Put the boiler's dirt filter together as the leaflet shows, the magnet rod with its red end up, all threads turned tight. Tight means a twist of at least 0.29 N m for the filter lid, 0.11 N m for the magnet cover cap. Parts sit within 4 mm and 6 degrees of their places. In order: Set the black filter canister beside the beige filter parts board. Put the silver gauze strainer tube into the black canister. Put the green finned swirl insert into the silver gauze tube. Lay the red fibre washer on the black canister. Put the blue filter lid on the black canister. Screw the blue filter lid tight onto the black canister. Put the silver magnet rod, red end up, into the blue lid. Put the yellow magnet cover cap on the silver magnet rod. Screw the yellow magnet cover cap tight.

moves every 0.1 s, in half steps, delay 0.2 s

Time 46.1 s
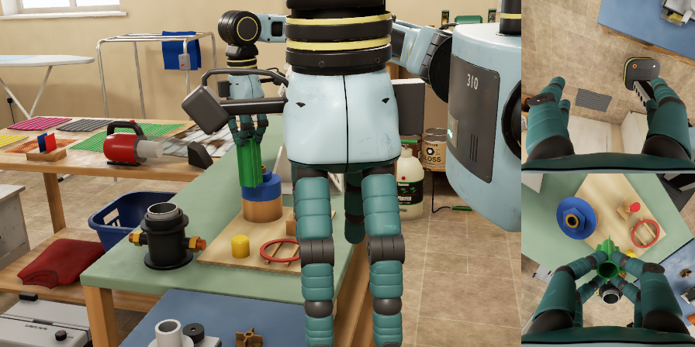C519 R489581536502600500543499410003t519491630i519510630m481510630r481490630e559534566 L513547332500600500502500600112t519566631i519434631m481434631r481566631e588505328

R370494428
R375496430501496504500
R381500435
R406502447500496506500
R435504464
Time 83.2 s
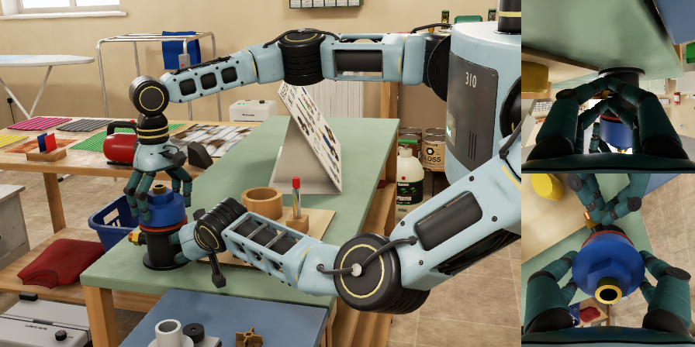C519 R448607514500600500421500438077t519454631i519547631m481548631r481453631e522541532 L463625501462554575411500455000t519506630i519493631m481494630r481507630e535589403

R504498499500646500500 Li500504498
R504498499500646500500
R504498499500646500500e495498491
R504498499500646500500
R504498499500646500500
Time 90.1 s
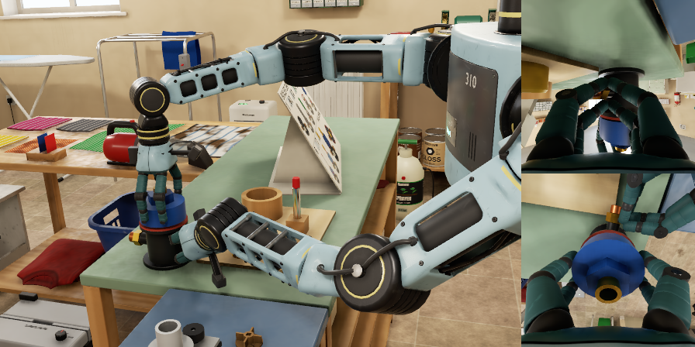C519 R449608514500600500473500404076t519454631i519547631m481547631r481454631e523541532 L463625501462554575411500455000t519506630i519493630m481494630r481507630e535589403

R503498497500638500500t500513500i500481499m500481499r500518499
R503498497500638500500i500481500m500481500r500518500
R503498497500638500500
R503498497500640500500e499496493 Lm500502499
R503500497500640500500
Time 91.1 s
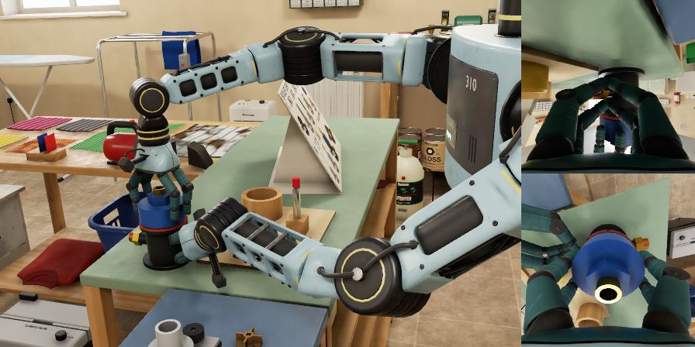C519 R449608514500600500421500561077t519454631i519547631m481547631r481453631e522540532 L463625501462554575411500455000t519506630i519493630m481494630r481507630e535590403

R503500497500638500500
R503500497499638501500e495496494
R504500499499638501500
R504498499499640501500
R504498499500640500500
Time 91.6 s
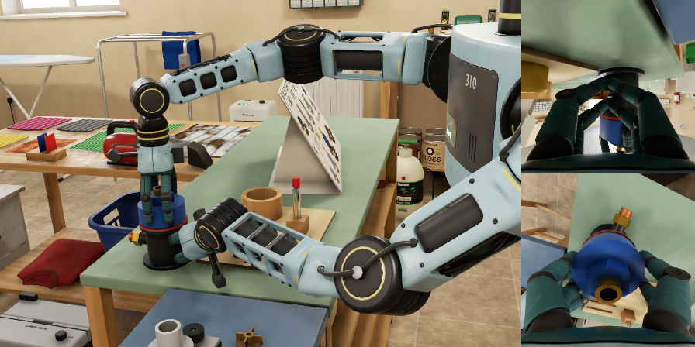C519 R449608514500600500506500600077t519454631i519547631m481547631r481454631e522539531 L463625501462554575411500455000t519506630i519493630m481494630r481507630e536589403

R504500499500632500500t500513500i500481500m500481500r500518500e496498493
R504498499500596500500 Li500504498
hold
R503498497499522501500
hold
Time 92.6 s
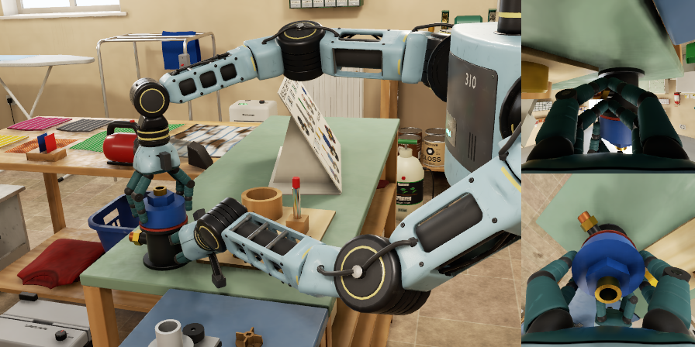C519 R449608514500600500583500556077t519454631i519547631m481547631r481453631e522538531 L463625501462554575411500455000t519506630i519493630m481494630r481507630e536589403

Rt500507500i500490500m500490500r500509500
Rt499500500i500500501m500501500r500500501 Lr500497499
Rt500498500i500502500m500502500r500498500
Rt500496500i500504500m500504500r500496500
R504498499500478500500t500492500i500507500m500507500r500493500
R503498500500436500500t500492500i500507500m500507500r500493500 Li500503499
R503498500500398500500t499496500i500503500m500503500r500496500
R504498499499374501500e497504497
R504500499500366503500
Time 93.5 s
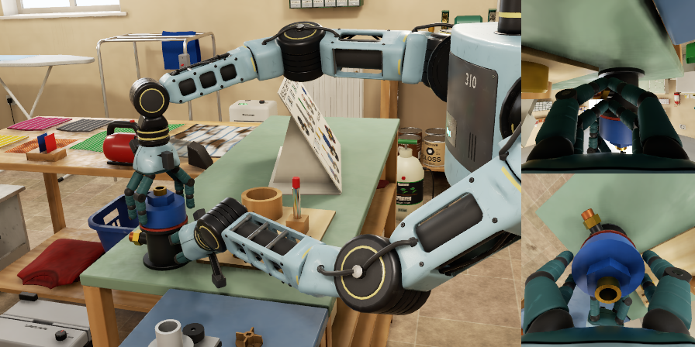C519 R449608514500600500571500570094t519445631i519555631m481555631r481446632e522538531 L463625501462554575411500455000t519506630i519493630m481494630r481507630e536589403

R503498497500362503500
R503498497501362501500
R503498497500362500500
R503500500500362500500e495508491
R503498500500362500500
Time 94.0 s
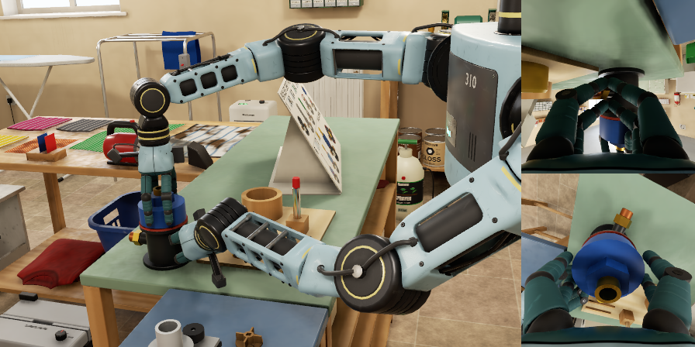C519 R449608514500600500485500599093t518445631i519555631m481554631r481445632e522539532 L463625501462554575411500455000t519506630i519493630m481494630r481507630e536589403

R503498500501362501500
R503498497501362501500
R504498499500362500500
R504498499500362500500e497506494
R504498499500362500500
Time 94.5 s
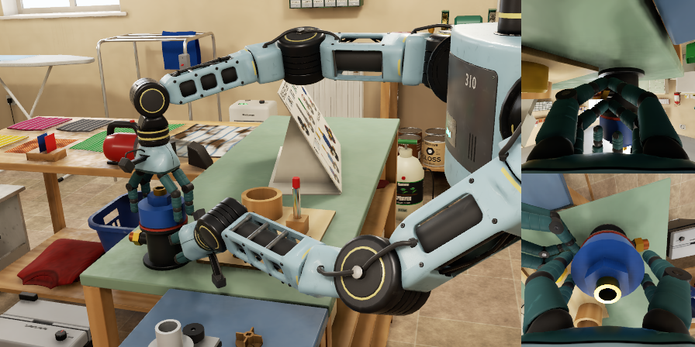C519 R448608514500600500410500544093t518445631i519555631m481554631r481445632e522540532 L463625501462554575411500455000t519506630i519493630m481494630r481507630e536589403

R501498499500362500500
R503498497500362500500
R501498499500362500500e496504493
R503498497500360500500
R504498499501360501500
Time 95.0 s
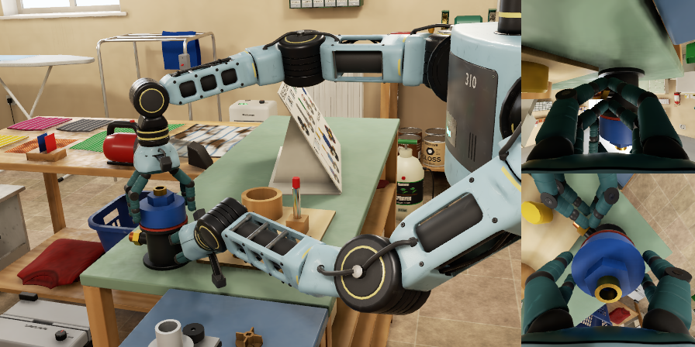C519 R448608514500600500413500451093t518445631i519555631m481554631r481445632e522541532 L463625501462554575411500455000t519506630i519493630m481494630r481507630e536589403

R504500499501362501500
R504498499501362501500e499502496 Le498500504
R504498499500362500500t500506501i500490500m500495500r500509500
R503498497500362500500
R503498497500384500500t500505500i500496500r500503500 Li500504498
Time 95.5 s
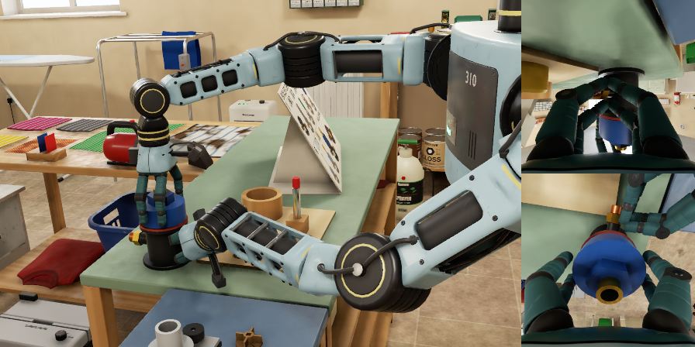C519 R449609514500600500492500400093t518445631i519554631m481554631r481446632e523542532 L463625501462554575411500455000t519506630i519493630m481494630r481507630e536588403

R501498499501426501500t500504500i500502500m500495500r500503500
R503498500501486501500t500503500m500495500r500499500
R503498500500550500500t501500500i500499500m500498500e497498494
R504498499500596500500t500508500i500484500m500485501r500513500 Li500504499m500503499
R503498497500622500500t500517499i500470498m500471499r500528498
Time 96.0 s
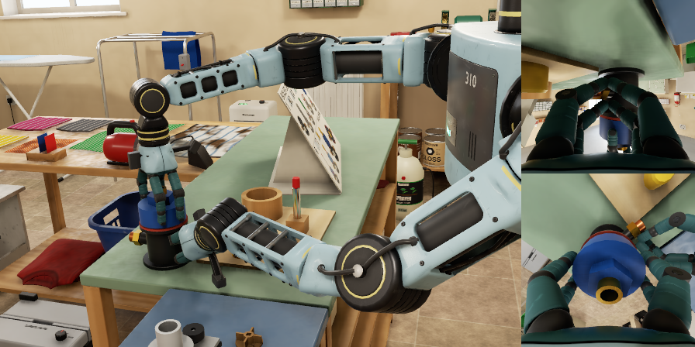C519 R448609514500600500546500411082t518452631i519551631m481550631r481451632e523543533 L463625501462554575411500455000t519506630i519493630m481494630r481507630e536589404

R501498499500630500500t500523498i500463495m500462495r500536495
R501498499500632500500m500464495e496498493
R501498499500632500500t500520499i500467496m500467496r500532496
R501498499500634500500t499517499i500471497m500471497r500528497
R504498499500634500500t499515500i500474498m500474498r500525498e495496491 Le499500501
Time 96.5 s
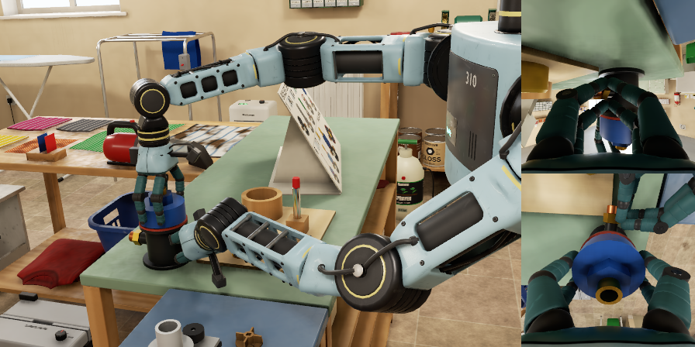C519 R448609514500600500464500407076t519455631i519547631m481547631r481454632e523542532 L463625501462554575411500455000t519506630i519493631m481494630r481507630e536589404

R504498499499634499500t499514500i500476499m500476499r500523499
R504498499500632500500t499513500i500477499m500477499r500522499
R503498500500632500500
R503498500500632500500r500523499e496498490
R504498499499634499500 Li500503498
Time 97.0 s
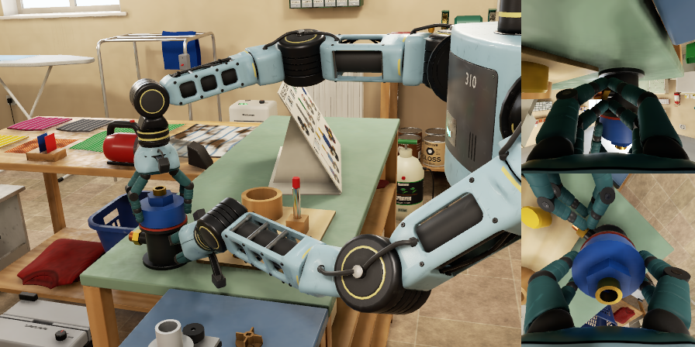C519 R448609514500600500404500473076t519454631i519547631m481548631r481453632e522541532 L463625501462554575411500455000t519506630i519493631m481494630r481507630e536589403

R504498499500634500500t500514500i500476499m500475499r500524499
R504498499500632500500e496496493
R504498499500632500500
R504498499499632499500t499515499i500474498m500474498r500525498
R504498499500610500500
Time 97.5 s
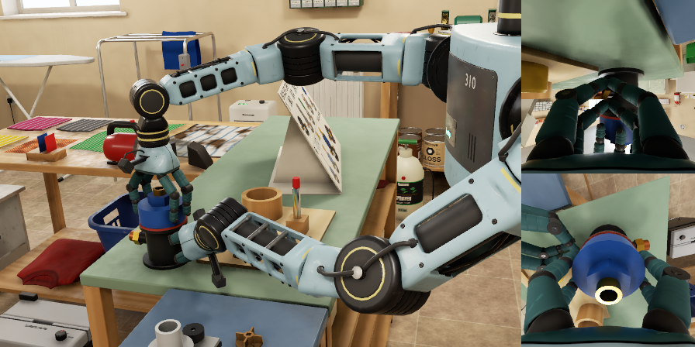C519 R448609514500600500421500561076t519454631i519547631m481547631r481453632e522541532 L463625501462554575411500455000t519506630i519493630m481494630r481507630e536589403

R506498497500572500500
hold
Rt500514500i500476499m500476499r500524499 Lr500496499
Rt500513500i500477499m500477499r500522499
hold
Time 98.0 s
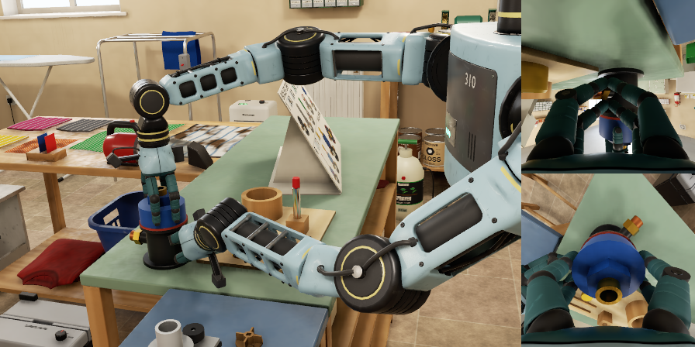C519 R448609515500600500468500595076t519454631i519547631m481548631r481453632e522540532 L463625501462554575411500455000t519506630i519493630m481494630r481507630e536589403

R503498497499506501500t499512500i500478499m500478499r500521499
R503498497499544501500m500479499e495496491
R503498497499580501500i500479499
R503498497500576500500
R503498497500548500500i500478499m500478499
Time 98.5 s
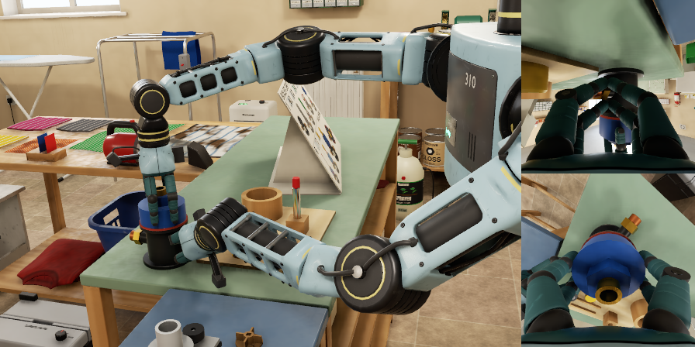C519 R448609515500600500480500598077t519454631i519547631m481548631r481453632e522540532 L463625501462554575411500455000t519506630i519493630m481494630r481507631e536589403

Lm500502499
Lm500502499
hold
Li500503499
R503498497499514501500
R503498497499536501500 Lr500497498
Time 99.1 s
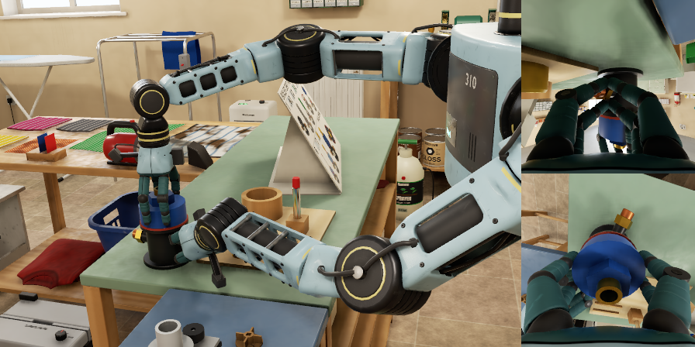C519 R448609515500600500507500600077t519454631i519547631m481548631r481453632e522539531 L463625501462554575411500455000t519506630i519493630m481494630r481507631e536589403

R503498497499544501500
Lt500498499
Lt500498499
Lt500498499
R502498496500506500500i500479499m500479499r500519499 Li500499500
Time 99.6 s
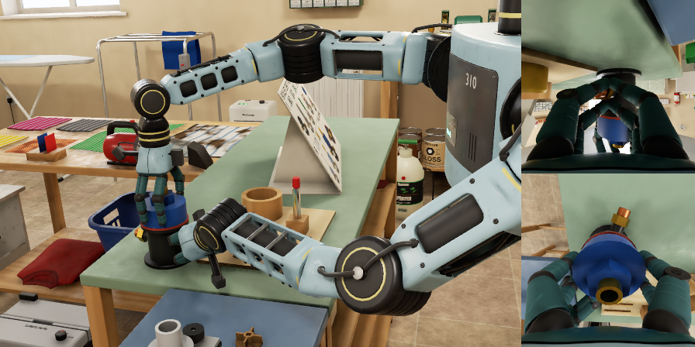C519 R449609515500600500525500597077t518454631i519548631m481548631r481454632e522539532 L462625500462554575411500455000t519507631i519495629m481495629r481508630e536589403

Li500499500m500501500
hold
R502498496499502501500t500510501i500480500m500480500r500518500 Lt500498499
R502498496499492501500r500517500
R502498496499480501500t500507500i500485500m500485500r500512500
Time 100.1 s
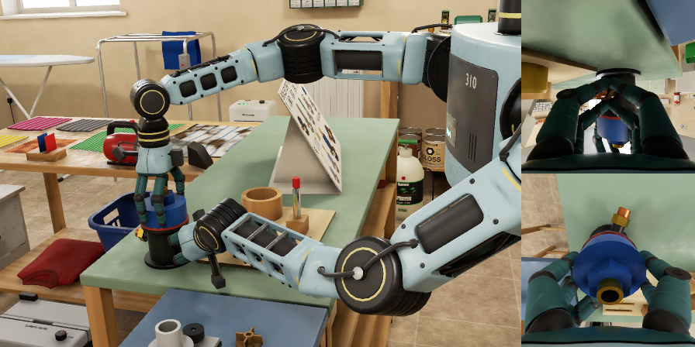C519 R449609515500600501526499597077t518455631i519548631m481549631r481454631e522539532 L462625500462554575411500455000t519508631i519496629m481495629r481508630e536589403

R502498496500482500500t500502499i500495500m500495500r500504500 Li500499500
R502498496500488500500t500499500i500501500m500501500r500499500
Rt500497500i500503500m500503500r500497500
R503496497t500495500i500505500m500505500r500495500
R503488497t500491500i500507500m500507500r500492500
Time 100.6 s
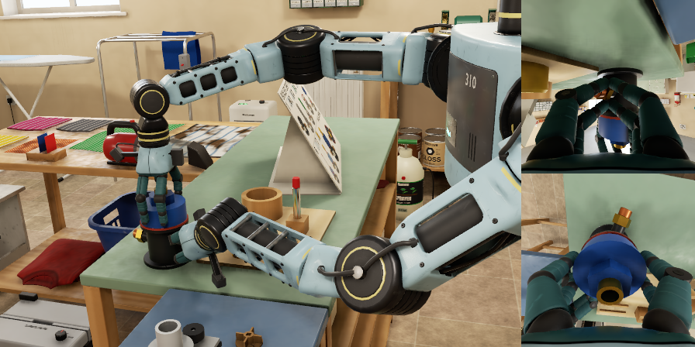C519 R448609515500600500517500599080t519454631i519550631m481551631r481453631e522540532 L463625501462554575411500455000t519507630i519494629m481494630r481508630e536589403

R504476499t500493500r500494500
R504452499t500496500i500501500m500501500
R504430499t500506500i500493500m500493500r500505499e504466499 Li500502500
R508414500500498500500t500512500i500488500m500487500r500510499
R515410502500496500500t500512500i500488500m500487500r500511500 Lt500498500
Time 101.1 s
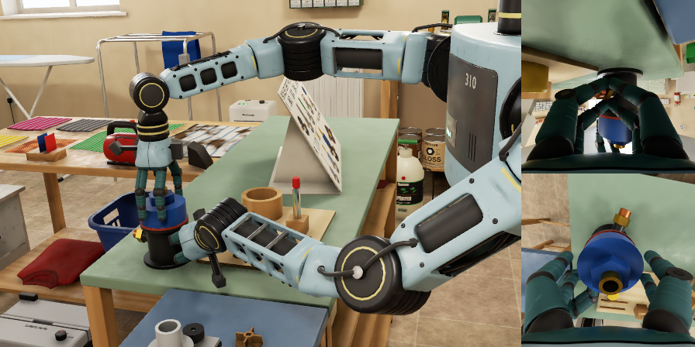C519 R448605514500600500516500599094t519445631i519556631m481556631r481446632e523538532 L463625501462554575411500455000t519507630i519494629m481494630r481508630e536589403

R532424509500490500500t500511500i500488500m500488500r500512500
R550444514500482500500t500512500i500488500m500488500r500512500 Li500502499
R570470520499472499500t500512500i500488500m500488500r500512500 Lt500498499
R587492524500466497500t500512500i500488500m500488500r500512500
R598504527500462497500t500511500i500488500m500488500r500512500e566494578
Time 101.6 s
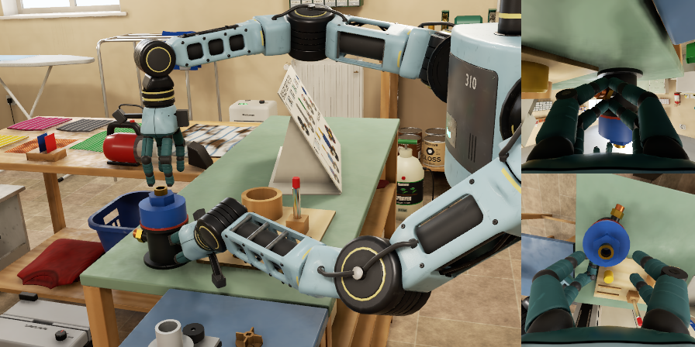C519 R453590516499600500510500600058t519464631i519539631m481539631r481462631e527530537 L463625501462554575411500455000t519507631i519494630m481494630r481508630e536589403

R602510529500460497500t500505500i500489500m500489500r500507500e571498576
R602512529499460499500t500504500i500495500m500495500r500505500e573506572
R602512529499460499500m500499500e577512568
R602514529500460497500t500507498i500493498m500493498r500509498e576516560
R603514531500460497500t500501500i500499500m500499500r500501500e579518555 Lm500502499
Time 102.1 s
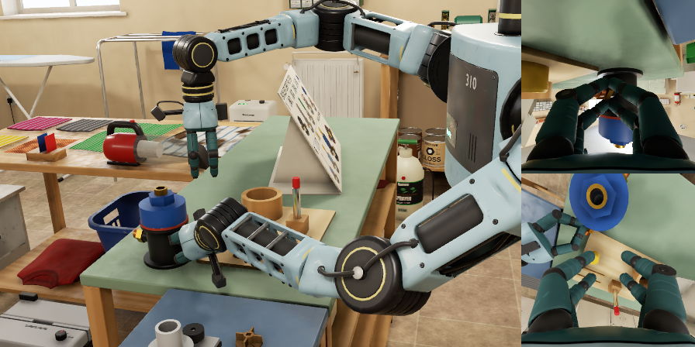C519 R472591522499600500483500599033t519475631i519525631m481525631r481474631e540528553 L463625501462554575411500455000t519507630i519494630m481494630r481508630e536589403

R602514529500458497500i500499500m500499500r500501500
R602514529500458497500m500501501
R602514529500458497500
R602514529500460497500
R603512531500460497500 Lr500496498
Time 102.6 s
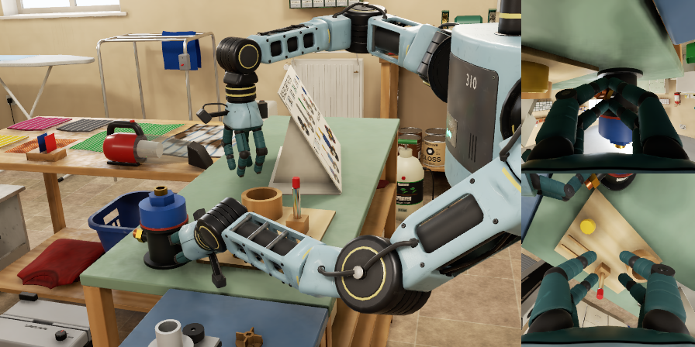C519 R492593528499600500456500590029t519477631i519523631m481523631r481477631e557532565 L463625501462554575411500455000t519507630i519494630m481494630r481508630e536589403

R602512529499460499500
R596512529500462497500
R587512524501466499500 Lr500496499
R568508519501474499500
R549506512501480499500 Lt500500501i500499501m500497501r500502501
